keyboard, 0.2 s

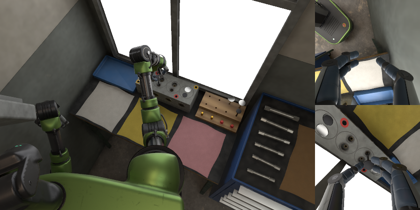R -73 1053 677, -3 100 2, -93 -2 -36, 17, tips 0 -17 145, 12 16 146, -12 18 146. L -561 1084 462, 0 100 0, -69 0 72, 40, tips 0 29 146, 12 -28 147, -12 -28 147. Base. Camera 1247, -6 90 44, 100 7 0

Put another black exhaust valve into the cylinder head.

R> f4 x15 L> x1
